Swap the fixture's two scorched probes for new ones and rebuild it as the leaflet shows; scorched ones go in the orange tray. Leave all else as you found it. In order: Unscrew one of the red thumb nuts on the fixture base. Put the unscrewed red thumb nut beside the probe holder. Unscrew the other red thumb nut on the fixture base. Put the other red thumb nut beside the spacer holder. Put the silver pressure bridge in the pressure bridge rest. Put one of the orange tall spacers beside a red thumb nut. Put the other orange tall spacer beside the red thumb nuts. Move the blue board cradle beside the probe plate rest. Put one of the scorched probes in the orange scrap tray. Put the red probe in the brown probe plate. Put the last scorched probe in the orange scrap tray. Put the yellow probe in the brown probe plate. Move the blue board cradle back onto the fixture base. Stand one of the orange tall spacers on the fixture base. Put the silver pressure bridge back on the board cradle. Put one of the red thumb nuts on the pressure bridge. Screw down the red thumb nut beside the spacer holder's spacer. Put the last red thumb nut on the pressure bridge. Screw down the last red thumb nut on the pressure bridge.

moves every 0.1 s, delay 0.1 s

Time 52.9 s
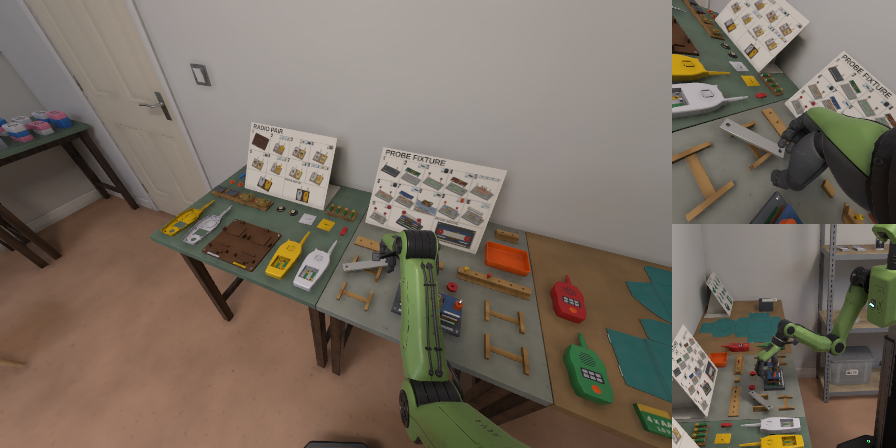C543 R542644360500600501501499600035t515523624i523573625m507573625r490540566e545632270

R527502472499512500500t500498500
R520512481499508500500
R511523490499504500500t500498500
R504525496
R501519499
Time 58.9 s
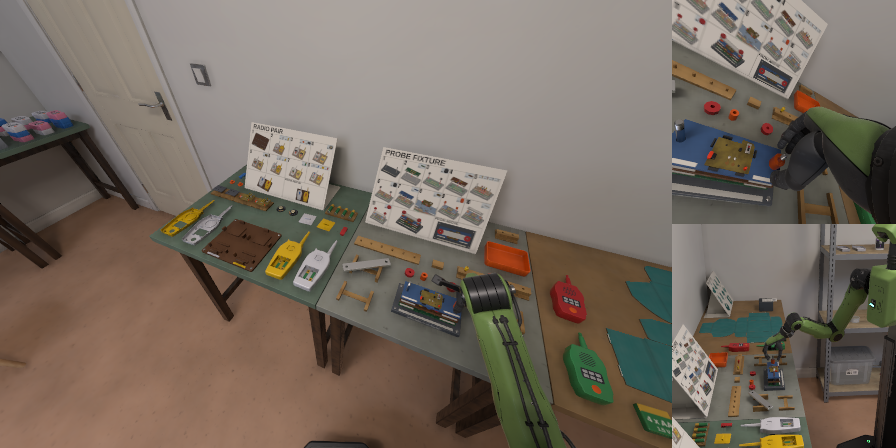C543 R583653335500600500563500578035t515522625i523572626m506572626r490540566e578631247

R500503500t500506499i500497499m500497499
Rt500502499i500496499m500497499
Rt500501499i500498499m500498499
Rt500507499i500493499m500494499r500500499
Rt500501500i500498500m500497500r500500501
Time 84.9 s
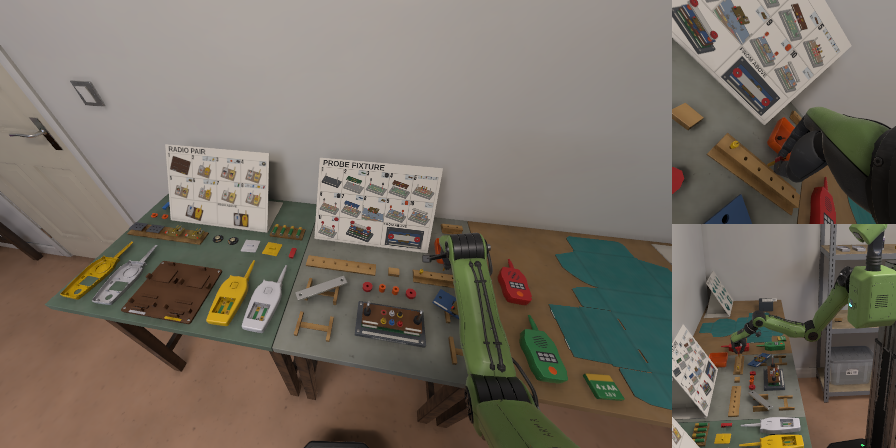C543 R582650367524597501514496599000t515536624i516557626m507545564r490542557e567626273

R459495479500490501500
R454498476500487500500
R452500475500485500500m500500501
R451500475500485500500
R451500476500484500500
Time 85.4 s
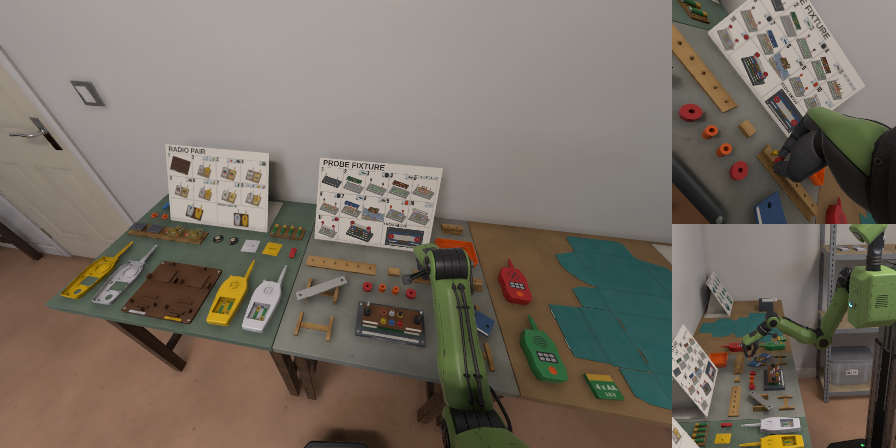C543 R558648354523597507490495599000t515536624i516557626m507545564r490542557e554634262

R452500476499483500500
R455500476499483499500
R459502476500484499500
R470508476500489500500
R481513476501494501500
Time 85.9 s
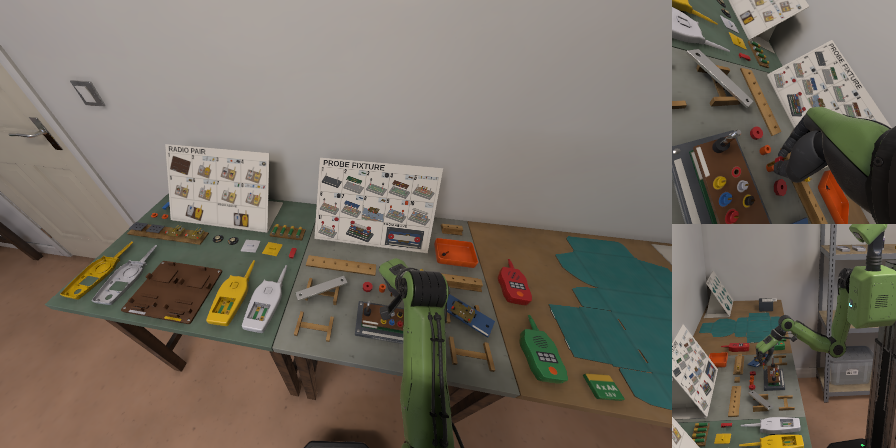C543 R537649341521597513462496592000t515536624i516557626m507545564r490542557e536638250

R490513481
R495509487
R498505493
R499502498500500500500
hold
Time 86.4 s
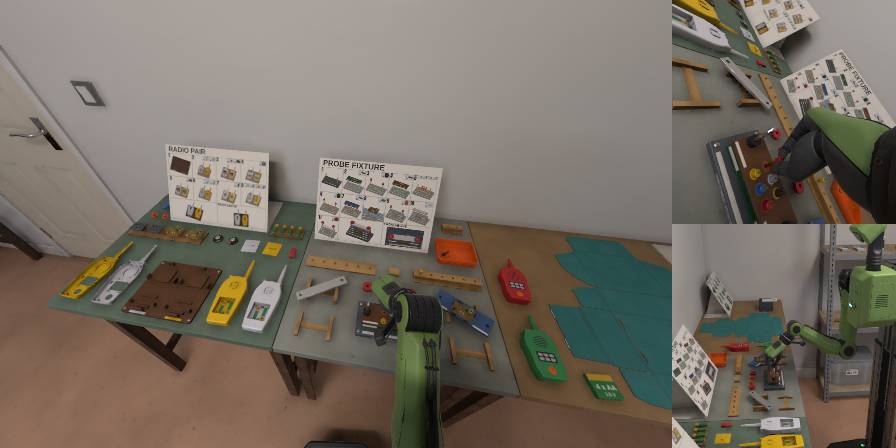C543 R533654335520597515460494591000t515536624i516557626m507545564r490542557e532638242

hold
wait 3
R501502499501502501500
R501504498502504502500
R501504499502503502500
R501503501
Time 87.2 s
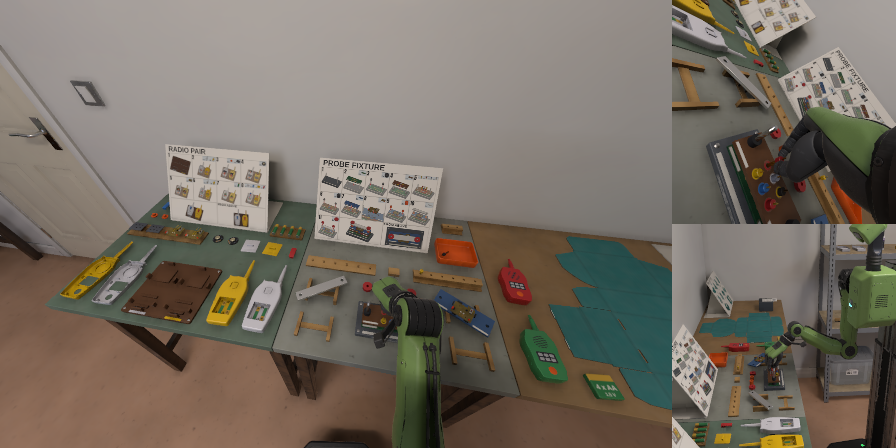C543 R534655335518597516464491593000t515536624i516557626m507545564r490542557e532639240

R501503503
R500503503
R500503501500500500500
R500504499
R500506499
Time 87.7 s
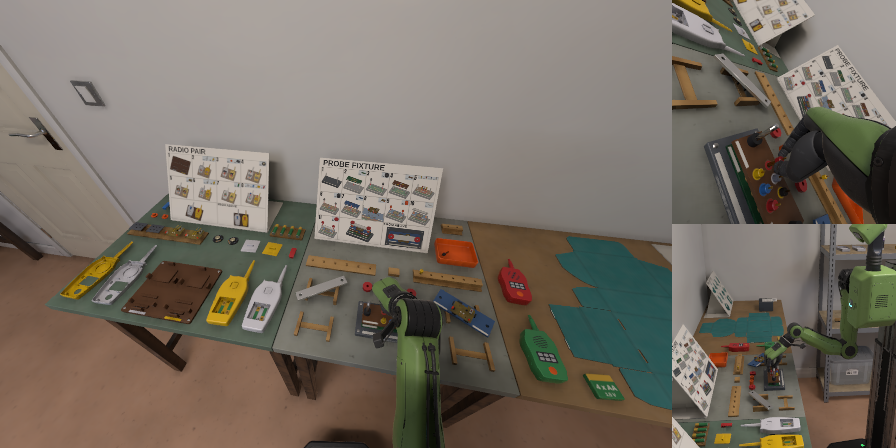C543 R534657335518597516464491593000t515536624i516557626m507545564r490542557e533639239

R500506500
R500506500
R500506500t501506498i501494498
R500505500t500502500i500498500
Rt500499500i500501500
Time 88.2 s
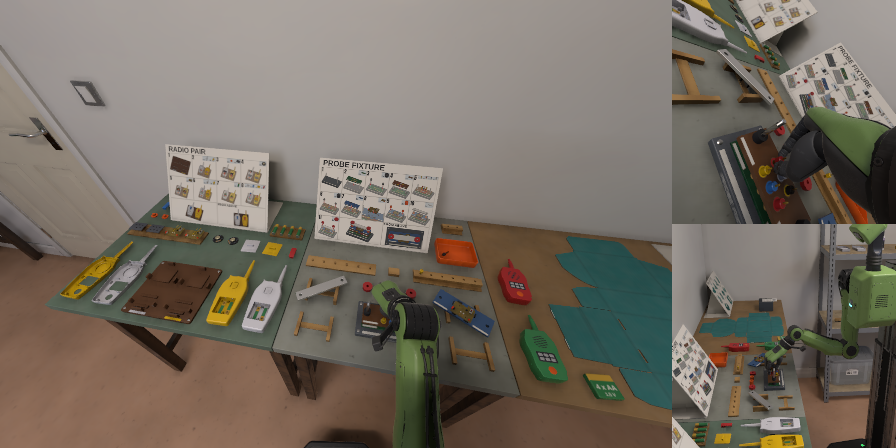C543 R534660335518597516464491593001t515535624i516557626m507545564r490542557e533639238

R500501500t500498500i500502500
Rt500497500i500503500
Rt500497500i499503500
Rt500497500
Rt500497500
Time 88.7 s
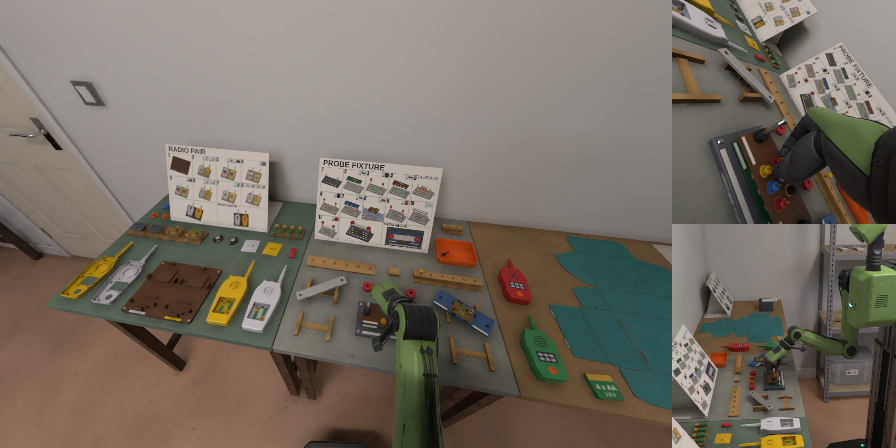C543 R534660335518597516464491593006t515532624i515561626m507545565r490542557e533639238

Rt500497500
R500498500
R500493500
R500488500499501501500t501500500i500501499m500500502r500499502
R500486501497503503500t500501500m500498504r500499505
R503486501496506505500t500502500m500499503r500499505
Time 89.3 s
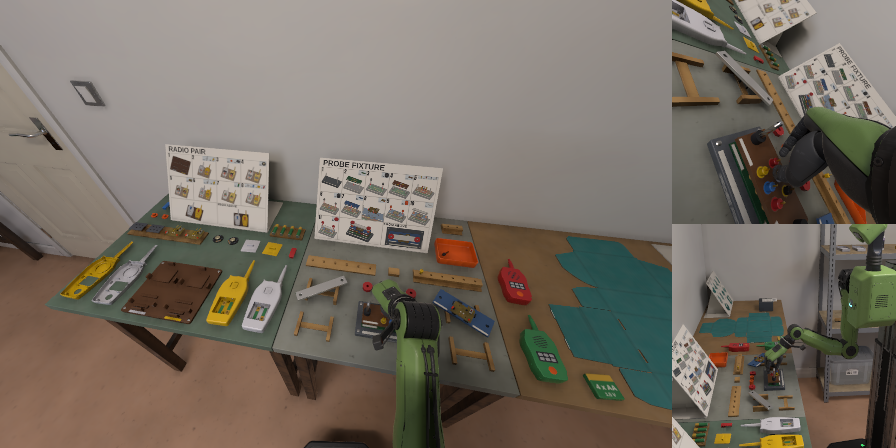C543 R534657335517597515465492593008t515530624i515561625m507545566r490542558e533639241

R506488500495510507500t500502500i500500501m500498505r500499506
R510491499496513507500
R513495498497514507500i500499500m500499504r500499503
R515498498499514506500r500500502
R517500498499514506500
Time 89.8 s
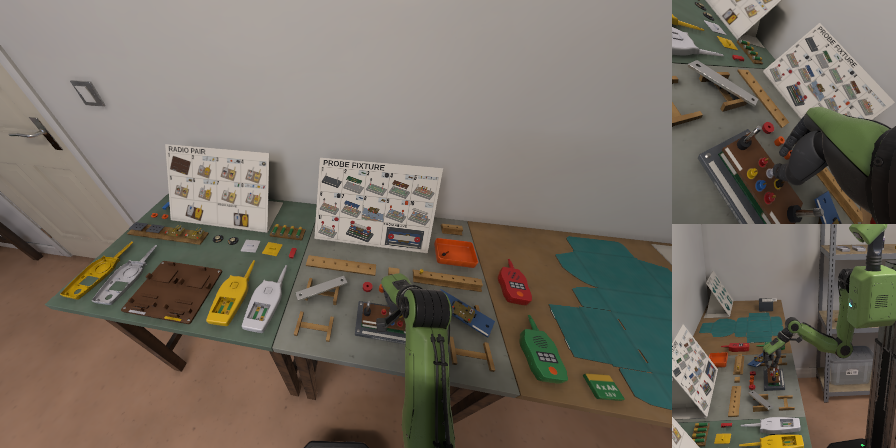C543 R538652335507600505486495599005t515532624i516561626m507542572r490540565e540639244

R516500497499514505500m499501501
R513500498499511504500
R509500498499507503500m500501501
R504500499500504501500m500501501
R501500500
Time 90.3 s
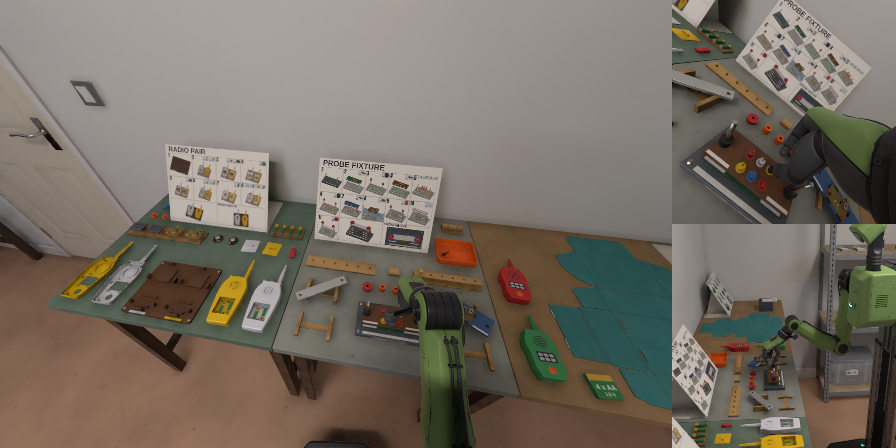C543 R544652333500600503507497600005t515532624i516561625m506543573r490540566e546639243

hold
hold
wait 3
R500504500
R500509501
R500515501
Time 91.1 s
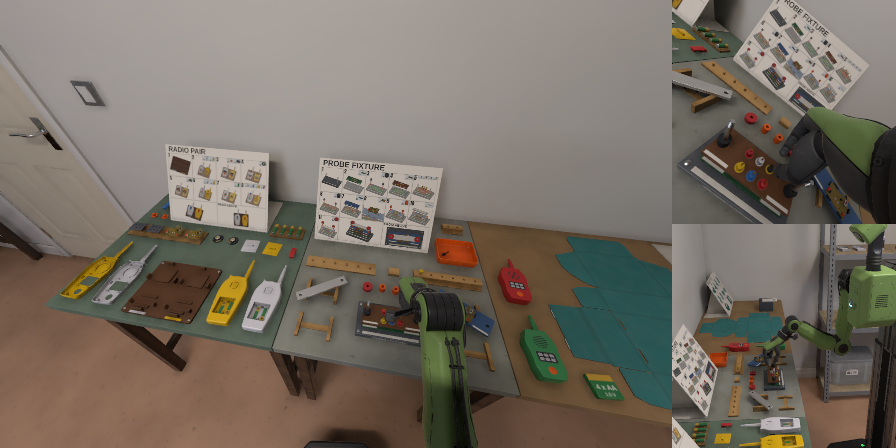C543 R545654334500600504507496600006t515532624i516561625m506544574r490540566e547639242

R500518501
R500515500500500500500
R500509500t500504500i500496500
R500505500
R500502499t500504500i501495500
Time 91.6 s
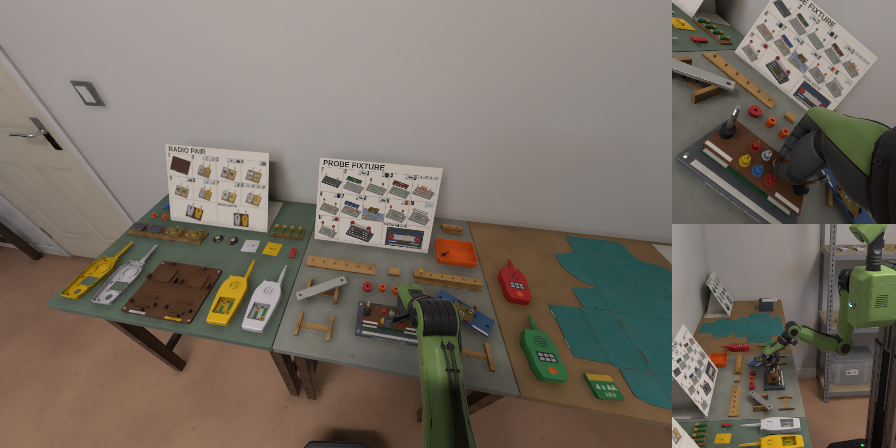C543 R545660334500600503507497600002t515534624i516559625m506544574r490540566e546639240

Rt500499500i501495500
Rt500502499i500498499
R500501500t501506498i501494497m500500499r500500499
Rt501512496i501491496m500500497r500500497
Rt501512496i502490496
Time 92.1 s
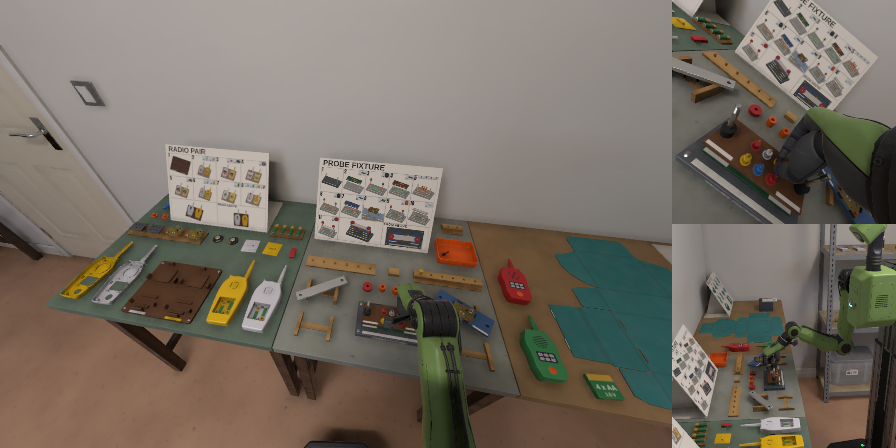C543 R545660334500600504507496600000t515535624i516556625m506544573r490541565e546639240

Rm500500497r500500497
Rt501511497m500500497r500500497
Rt501510497m500500497
Ri501491497m500500497r500500497
R500497500t501508498i501492498m500500497
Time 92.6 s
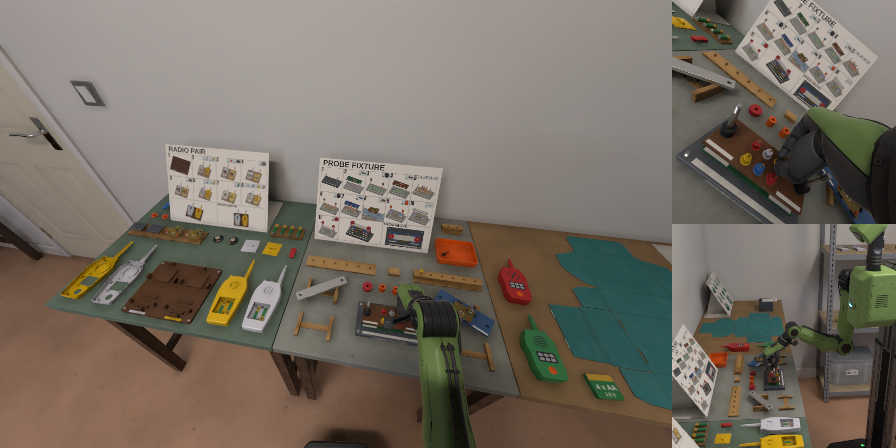C543 R545660334500600503507497600000t515536624i516556625m506544568r490541560e546639240

R500493500i501493498m500500497r500501497
R500488500t501507498m500500497r500501497
R500484500m500500497
R501478502m500501498r500501499
R503475504500501500500i501494498
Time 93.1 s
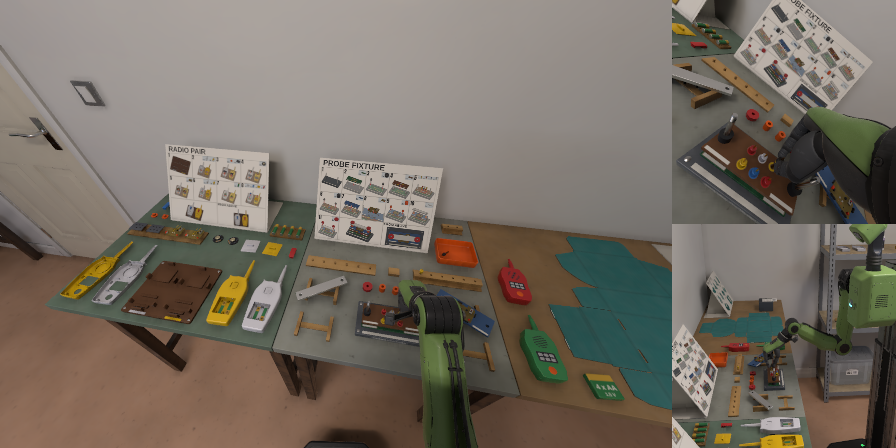C543 R545653334500600504507496600000t515536624i516557625m506544564r490542557e547639243

R511480510501504499500t502506498
R521488518502506498500
R531496527504508497500
R538501533505509497500
R541502536505510497500
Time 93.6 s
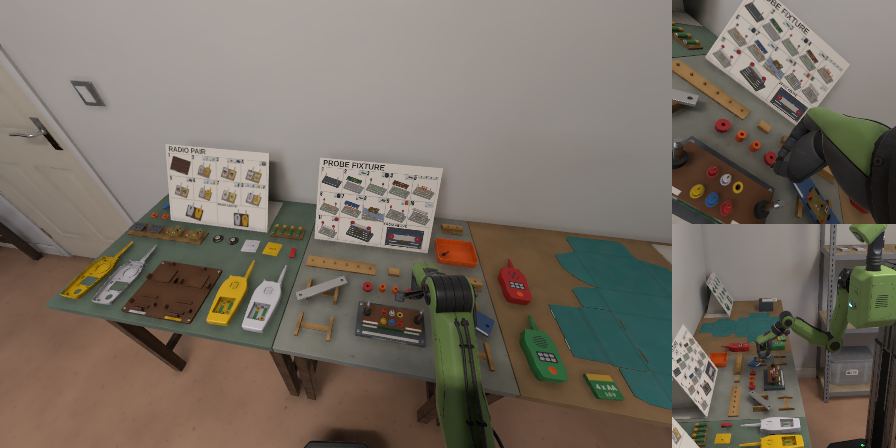C543 R558648345504600508519491598000t516536624i517557625m506545564r490542557e557636253

R542502536506509497500t500506499i500494498
R542503536506507497500
R542503536506506496500
R543502536506505496500
R543502536506505497500
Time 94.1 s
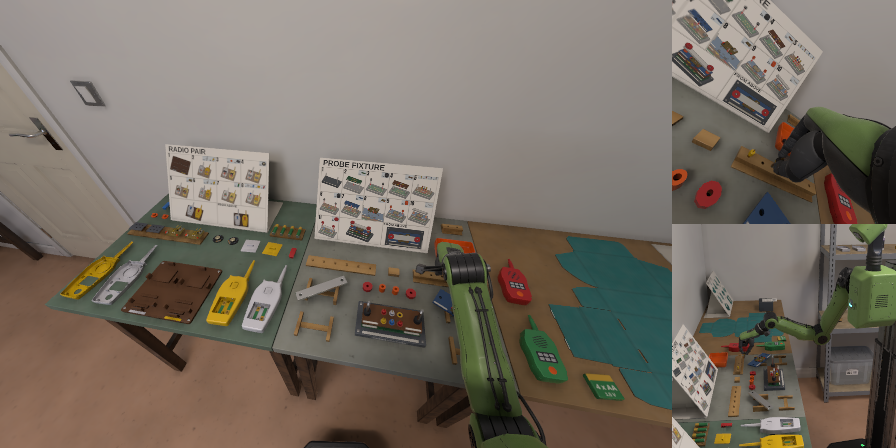C543 R580649365512598517531480593000t516536624i516557625m506545564r490542557e569630264

R543502536506504497500
R542503535506503496500
R541505534506502496500
R539509533505502497500
R532516528504501498500
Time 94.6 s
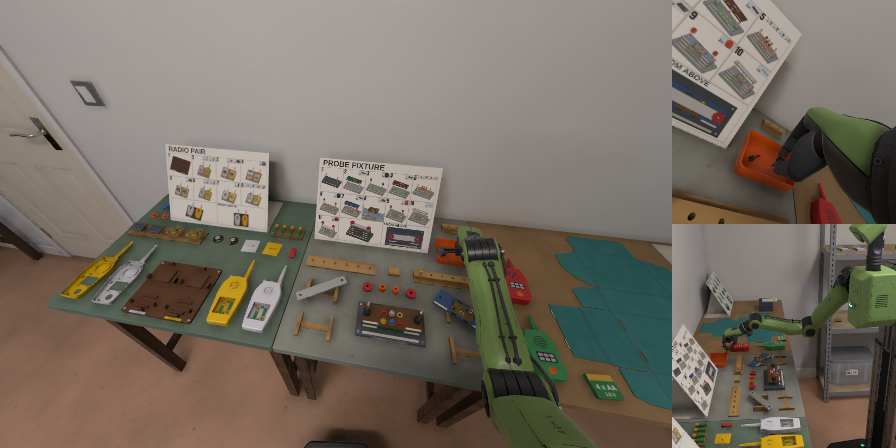C543 R602652385518595525535470589000t516536624i516557625m506545564r490542557e575620278

R524522522503500498500
R517524516
R511523511
R505518505501499500500
R501511501t501504499i501495499
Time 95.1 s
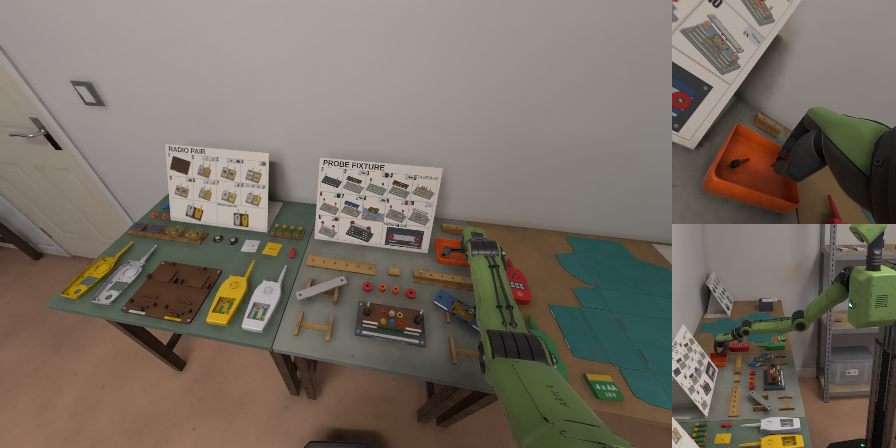C543 R610663393519594528534467588000t516536624i516557625m506545564r490542557e575612288

R500506500t500501500i500498500
Rt500499500i500501500
R500501500t500498500i500502500
Rt500497500i500504500
Rt500496500i499505500
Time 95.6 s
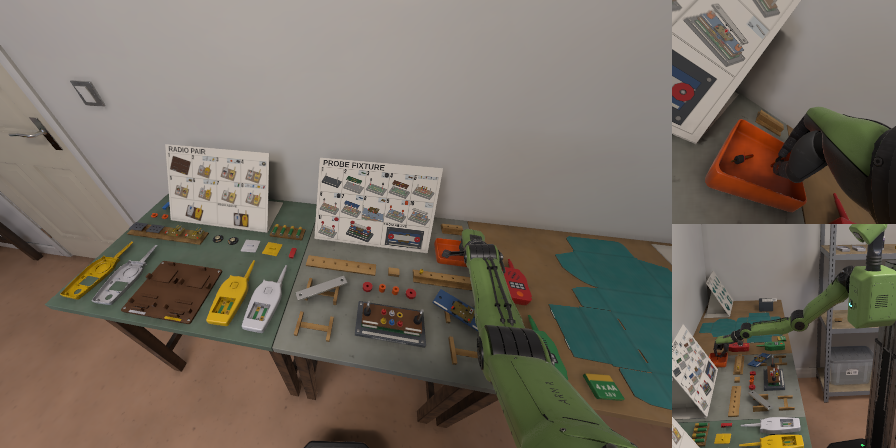C543 R610665393519594528533467588004t516534624i516559626m506545564r490542557e574612289

Rt500496500m500501503r500499504
Ri499503500m500499506r500498506
R500496499m500499504r500498506
R500490499m500497505r500499505
R497483497499500499500t499500500m500499505
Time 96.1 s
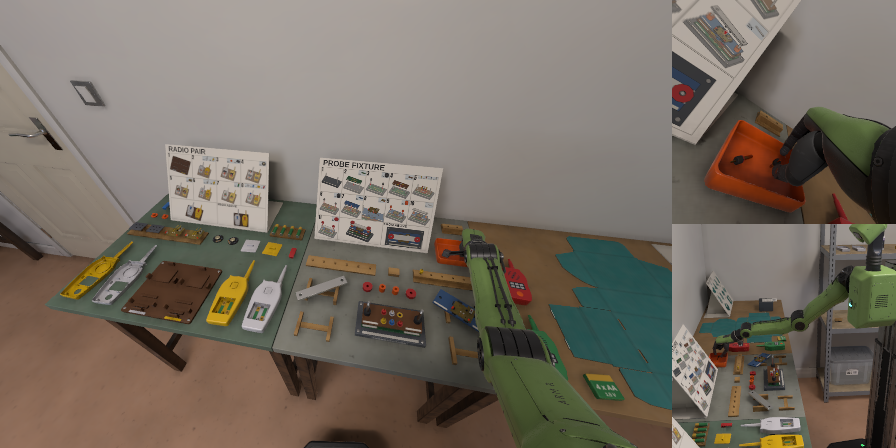C543 R610663393520594528534467588009t516530624i515564626m506544569r490540563e575613288

R492477495498499498500m500500505r500500502
R482480491496497497500m500500502
R469489485494493496500m500501502r500500501
R460497481492489494500
R456500480490487493500
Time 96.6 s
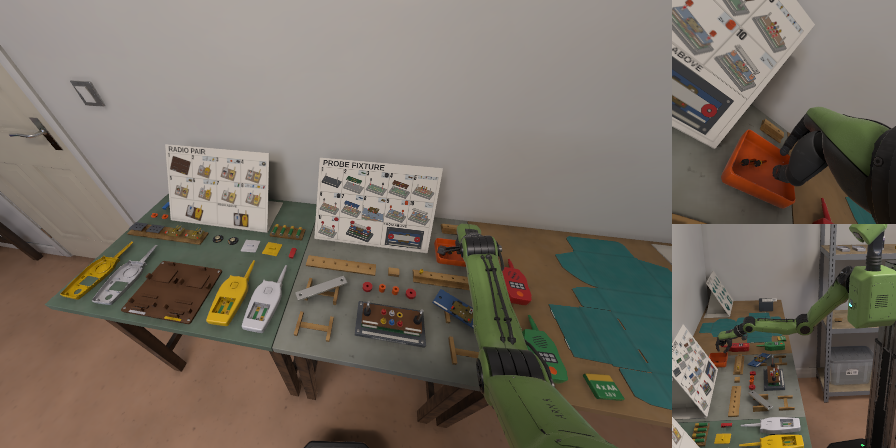C543 R599655386524595522522473594009t515530624i515564626m507544574r490540566e572620280

R454501480490486494500
R454502480490486494500
R457502481489486495500
R459501483489486495500
R466501486491488496500
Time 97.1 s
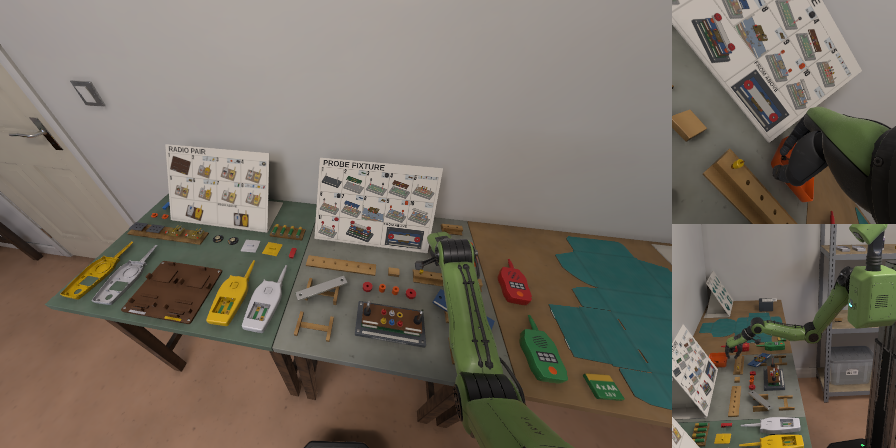C543 R576656375530595511495490599009t515530624i515564626m507544574r490540566e562627275

R476501490494491498500
R486501495496495499500
hold
hold
R499500500
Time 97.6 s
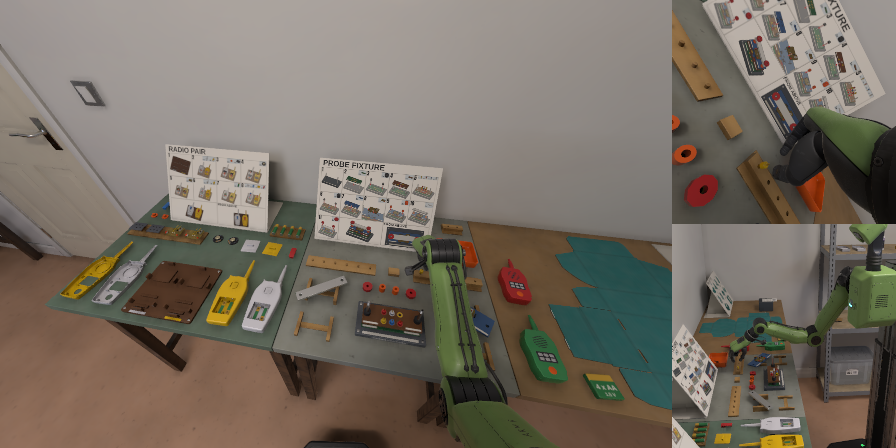C543 R569656372532595508486496599009t515530624i515564626m507544575r490540566e558628274

hold
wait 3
R500505500
R500510500
R500515499
R500517499500499500500
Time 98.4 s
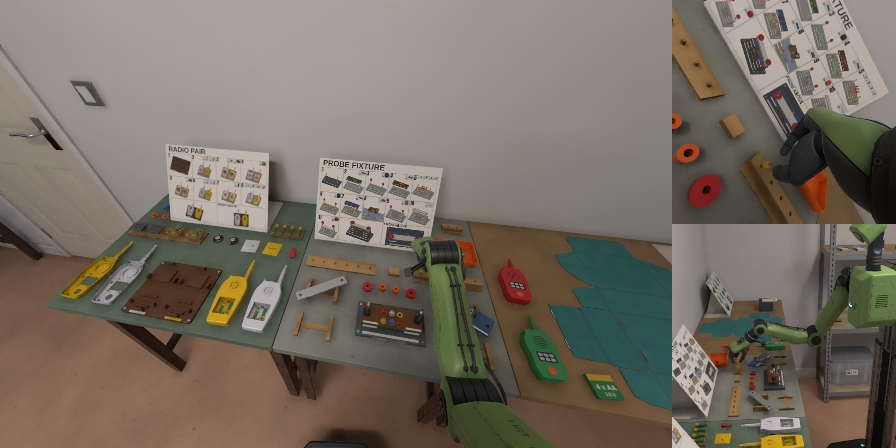C543 R569659372531595508486497599009t515530624i515564626m507544574r490540566e558629273

R500515500
R500509500t501504500i501494500
R500505500t500505500
Rt500505500i501493500
R500501501t500505500i501493500
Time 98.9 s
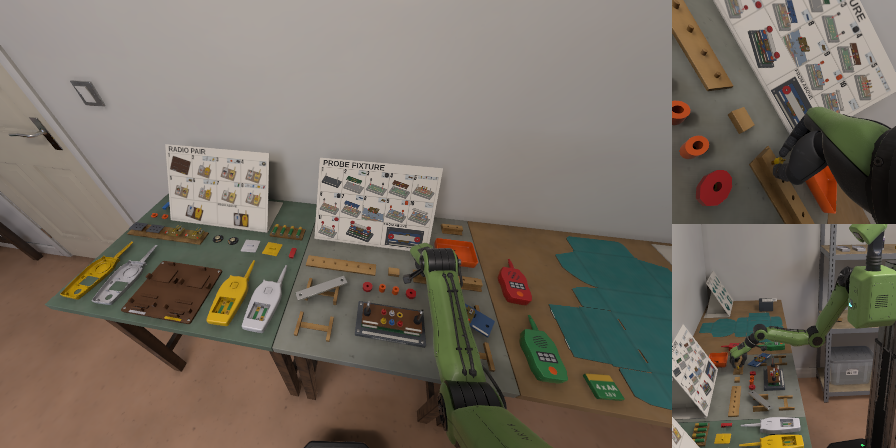C543 R569665372531595508485497599003t515534624i516559626m507544575r490540566e557629273

Rt500503500
Rt501504499i501495498m500500499
Rt501509497i501491496m500500497r500500498
Rt502513495i502489494r500500497
Ri502489496m500500497
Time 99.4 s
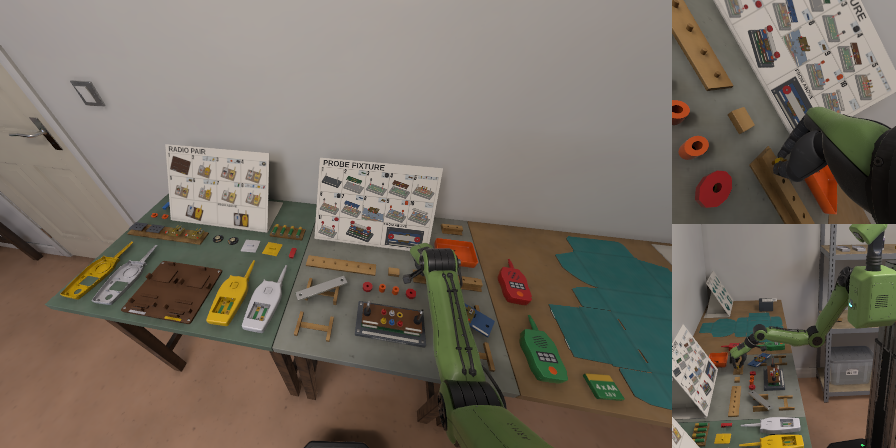C543 R569665372531595508485497599000t515535625i516556626m507544573r490540565e557629273

Rt501513496i502488496m500500497r500500497
Rm500500497r500500497
R500499500t501511497m500500497
R500497500t502510497i502488496m500500497r500500497
R500494500i502489496m500500497
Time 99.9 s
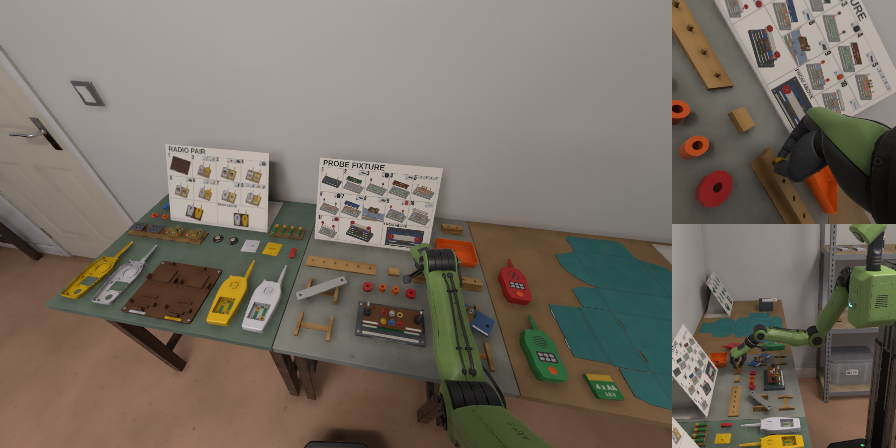C543 R569665372531595508485497599000t515536624i516556626m507544568r490540560e557629273

R500492500t502509498i502490497m500500497r500501497
R500489500i501491497m500500497
R500484500500501500500
R499479499t501509497m500501498r500501499
R496474495500500500500r500502499
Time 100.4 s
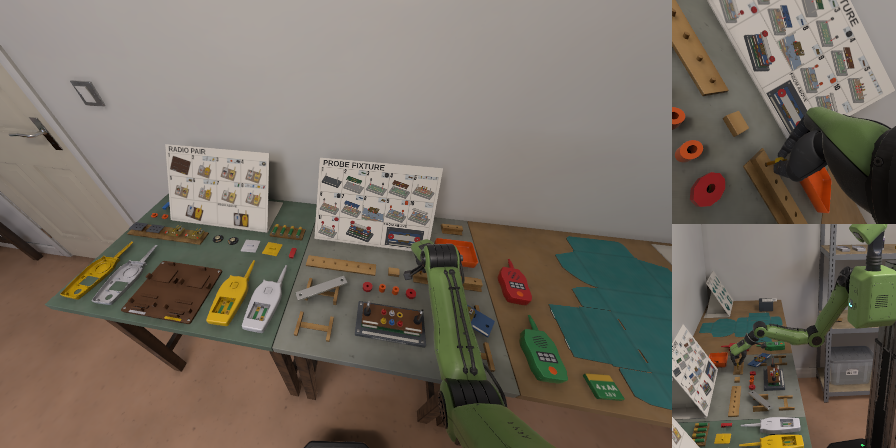C543 R569658372531595508486496599000t515535625i516556626m507544564r490541557e558629274

R491473488500499500500
R482481476500497500500
R474490466500494500500i501492497m500499501r500500501
R469496459500492500500t501508498
R467499456500490500500
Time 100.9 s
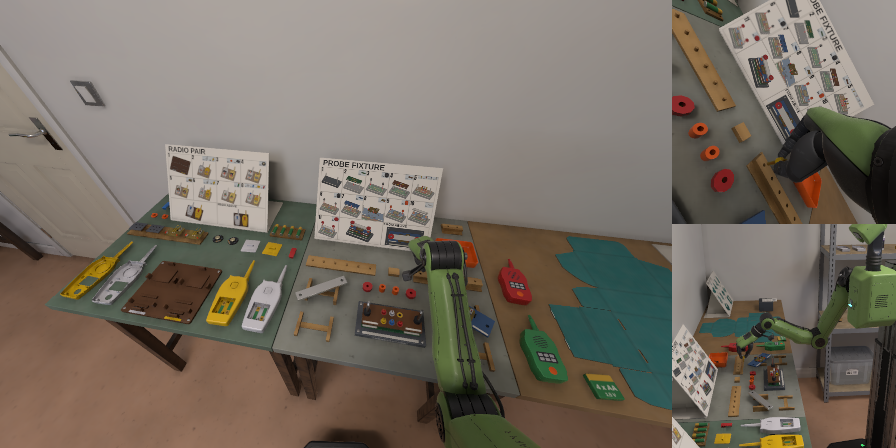C543 R560648360531595511480496598000t515535624i516556626m507545564r490543557e553634264

R467501456499490500500
R470502458499490500500
R477507463500492500500
R485513470501495501500
R492514478
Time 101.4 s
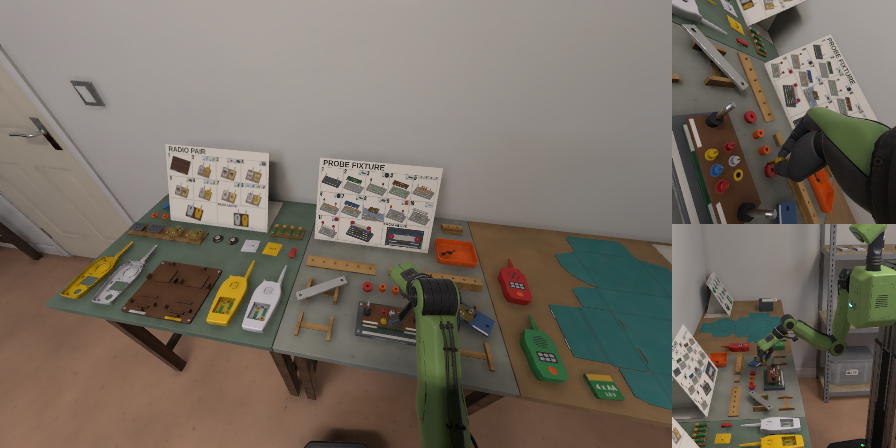C543 R546650339529594516464495593000t515535625i516556626m507544564r490543557e543639244

R496511485
R498506493
hold
hold
hold
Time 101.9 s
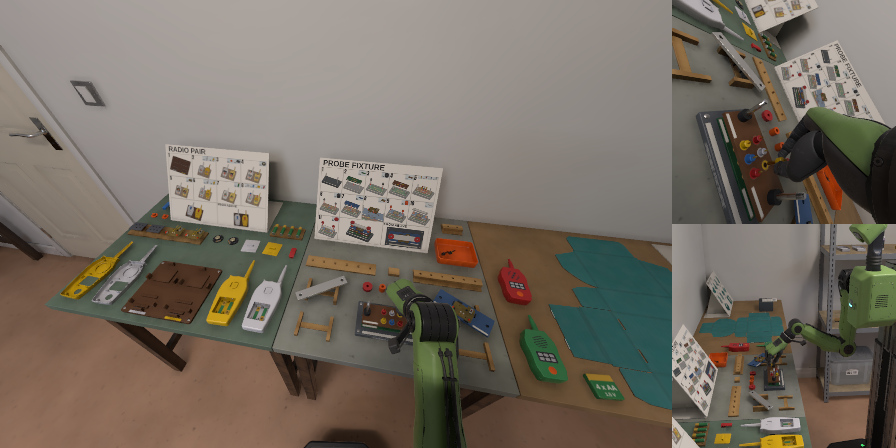C543 R544654333528595517463495593000t515535625i516556626m507544564r490543557e542639238

R500500500501500500500
hold
hold
hold
R499502499499498498500
R498503498498495497500
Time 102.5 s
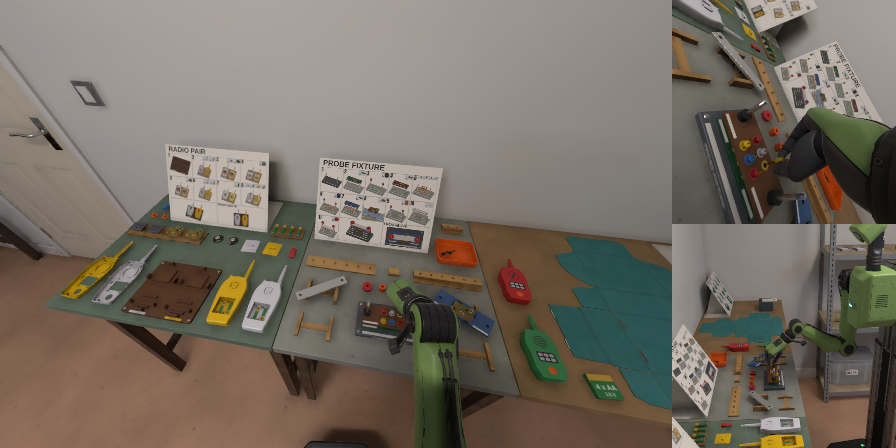C543 R544654333528594518463494593000t515535625i516556626m507544564r490543557e541639238

R499503499498496497500
R501503501499499499500
R501503502
R501502502
R500503501
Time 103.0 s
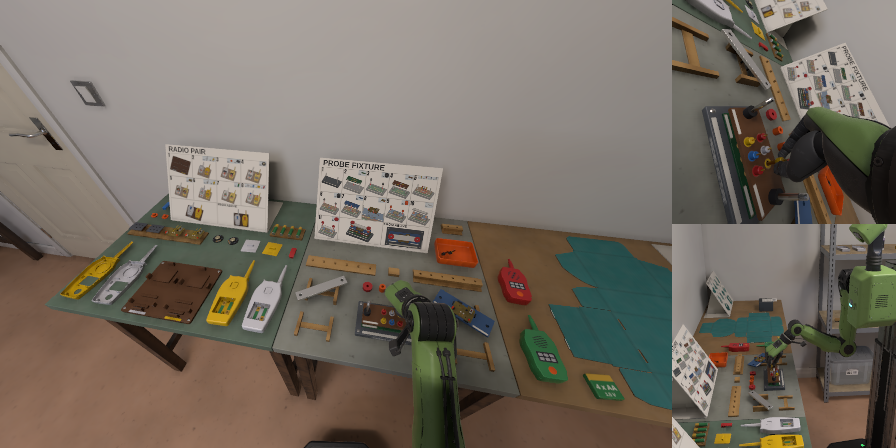C543 R544656333530594517459497591000t515535625i516556626m507544564r490543557e541639238

R500504500
R500506499
R500507500
R500507500
R500506500t502507498i501495498
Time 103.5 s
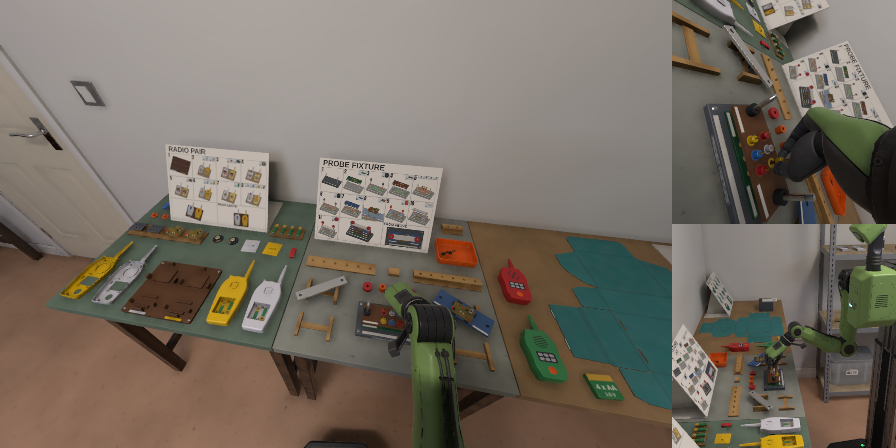C543 R544658333530594517459497591000t515535625i516556626m507544564r490543557e541639237

R500505500t500502499i500498499
Rt500499500i500501500
R500501500t500497500i500502500
Rt500497500i500503500
Rt500496500i499504500
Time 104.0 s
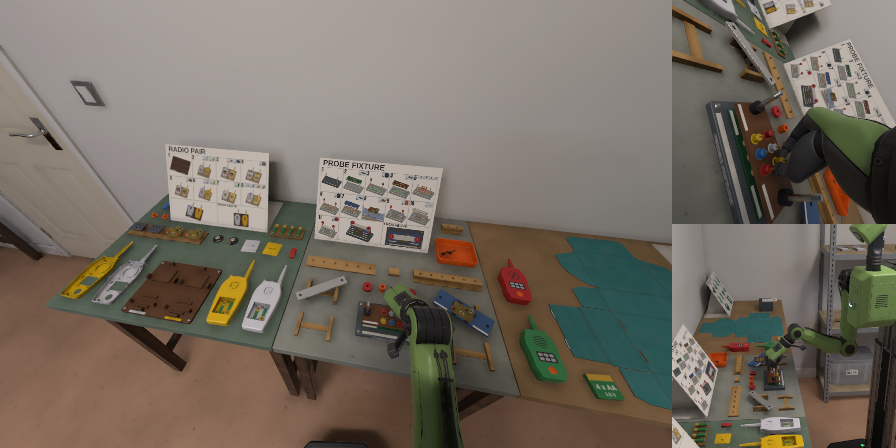C543 R544660333531594517459497591003t515533625i516558626m507544564r490543557e541639236

hold
Rt500497500
R500496500
R500490500
R500485500499503503500t500501500i500501500m500499503r500499503
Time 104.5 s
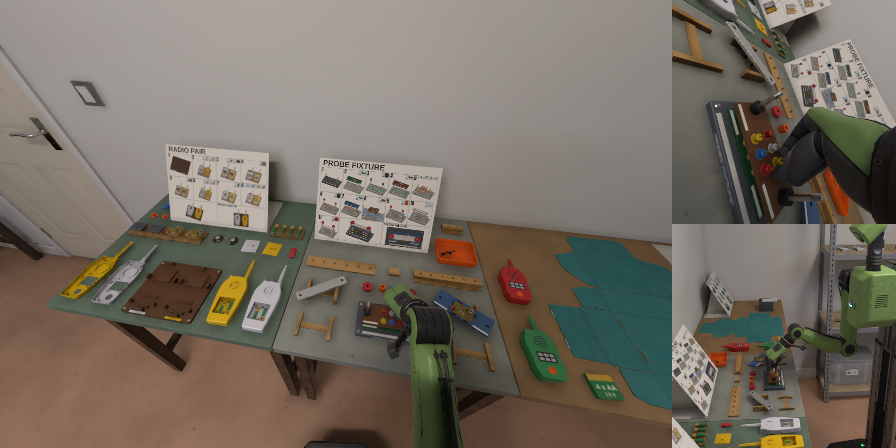C543 R544659333531594517459497591009t515529624i515561626m507544564r490543557e541639237

R501482500498508506500t500502500m500499505r500499505
R502480501498511508500m500500504r500499505
R503480502498513510500t500502500m500500502r500499505
R506483503498515510500m500500502r500499504
R509487504498515509500r500499503
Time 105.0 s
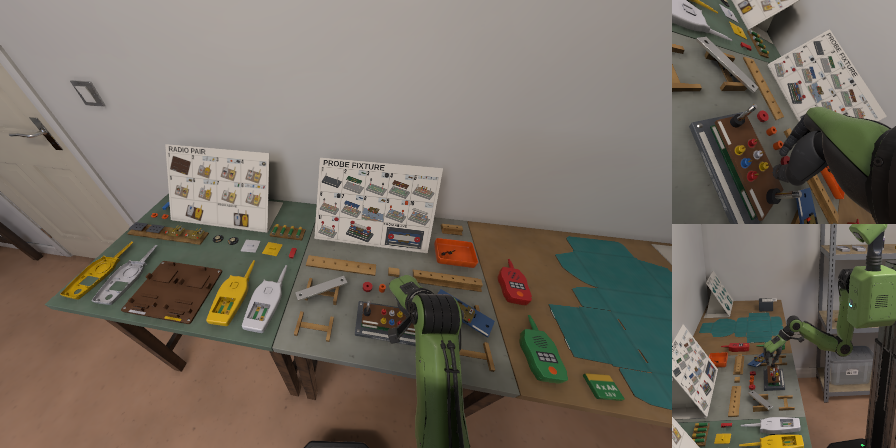C543 R545649334520598509477496597007t515531624i515563626m507543569r490541564e544639244

R510490505499516508500m499500502
R511492506499516508500m499500502
R513493505498516508500m500500502
R514493505498516507500m500500502
R518494505499517506500m500500502
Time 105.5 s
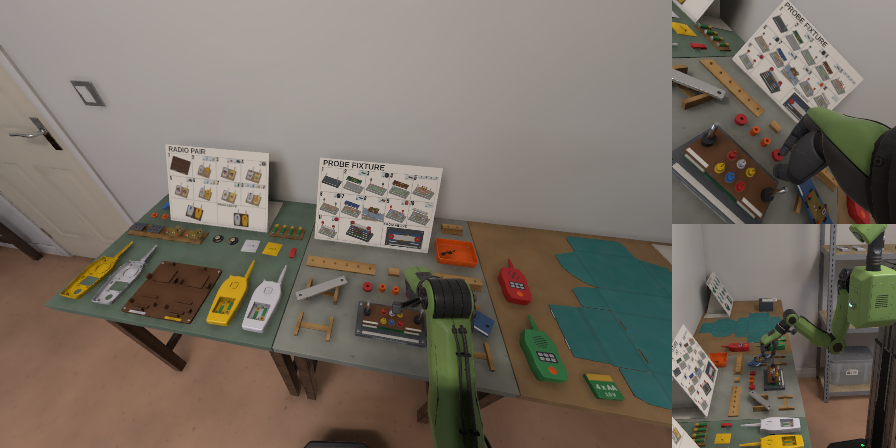C543 R550644336506600502507497600007t515531625i515563626m506543572r490540566e552637251

R522496504499517505500m500500502
R528498503499517503500
R534499502499517501500
R537500502500518500500
R539501502500518500500
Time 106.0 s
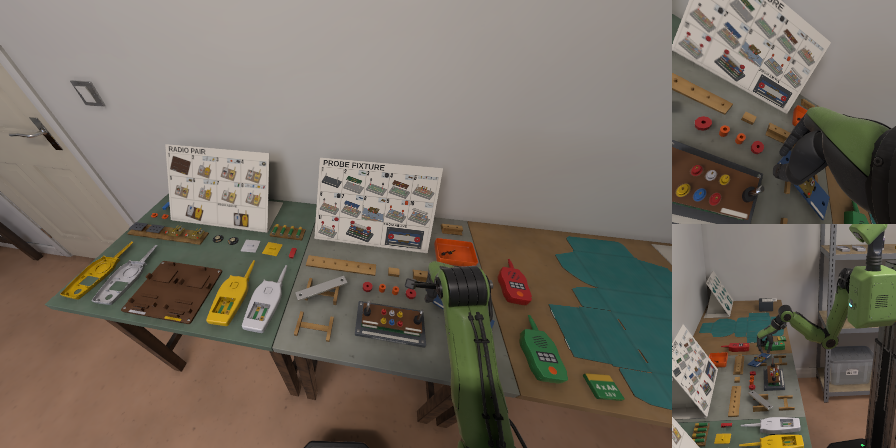C543 R564643338500600500539500592007t515531625i515563626m506543574r490540566e566634254

R539501502500518500500
R539501502500518500500
R538505502500517499500
R538511501500516499500
R531520501500512500500
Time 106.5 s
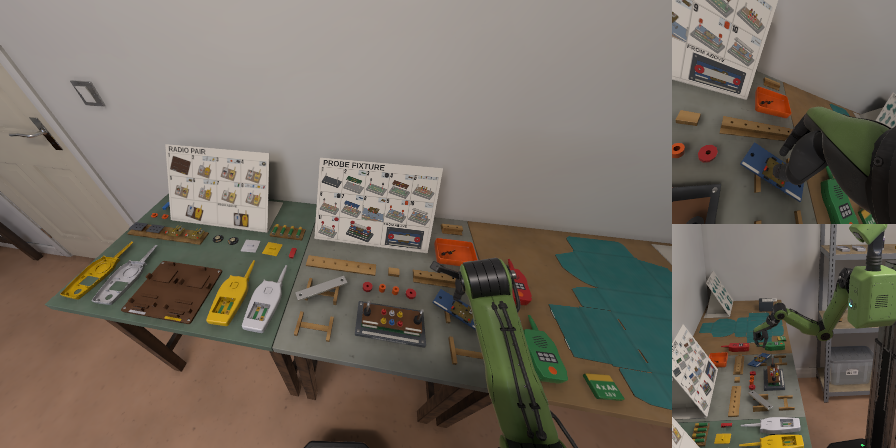C543 R585645339500600500567500574007t515531625i515563626m506543574r490540566e580629254

R521530500
R512530500500500499500
R505522499500497499500
R501512500
hold
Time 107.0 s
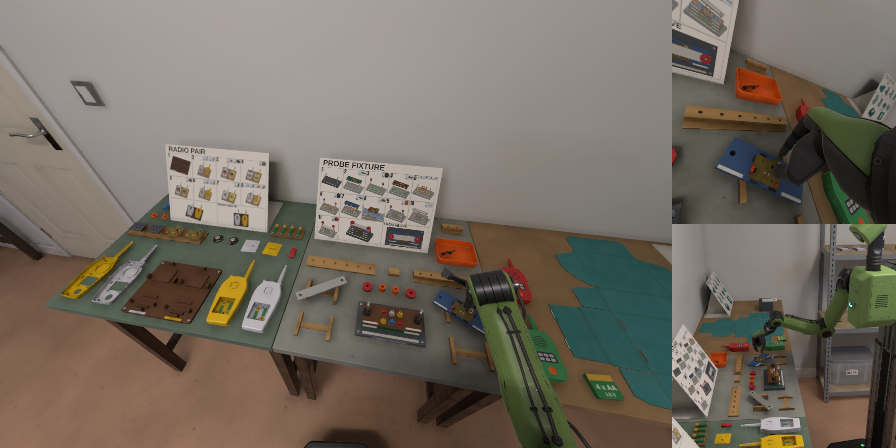C543 R593658339500600499571501570007t515531625i515563626m506543574r490540566e581629250

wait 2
Rt500498500i500502500m500500501
Rt500488502i500514502m499502514
Rt500473502i503529502m498514535
Rt500463499i506533500m497544547
Rt500468496i506528496m499555536
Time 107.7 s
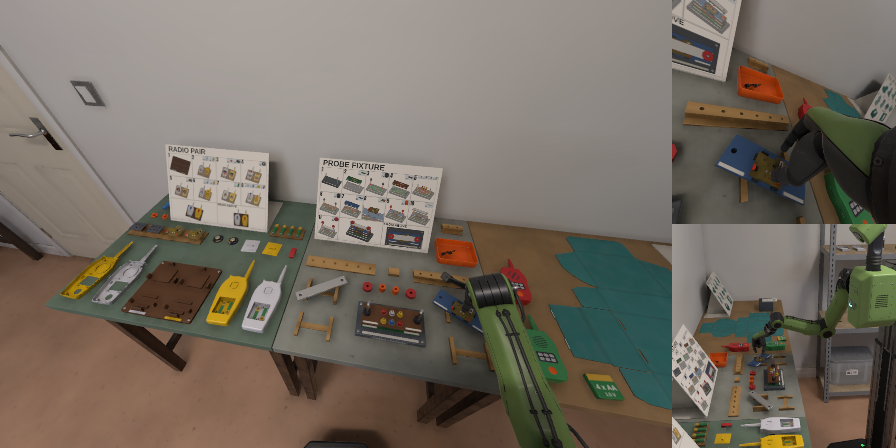C543 R593659339500600500571500570038t515514627i517584628m505549600r490540566e581629250

Ri506516496m502546516
Rm503526502
hold
hold
hold
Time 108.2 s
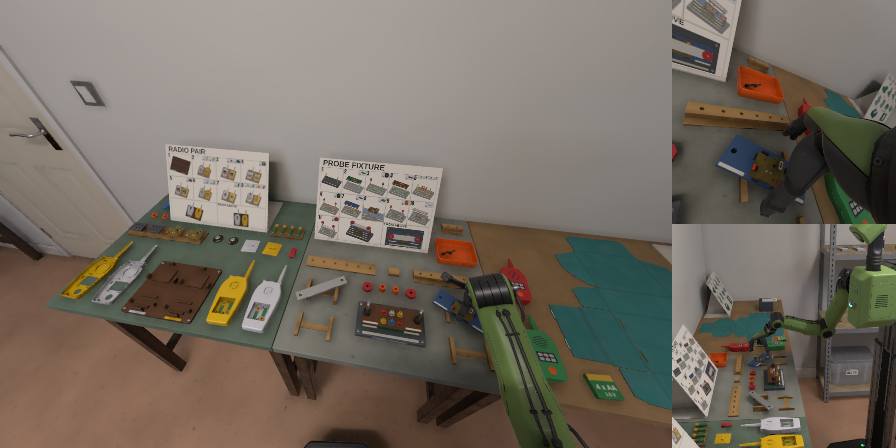C543 R593659339500600500571500570096t515488623i524601626m507606626r490540566e581629250

hold
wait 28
R500507500500499500500t500511502i500497500m500495500
R500514500500498500500i500490500m500488500
R500519500500496500500t500510501
R500521501501496500500t500506500m500490499
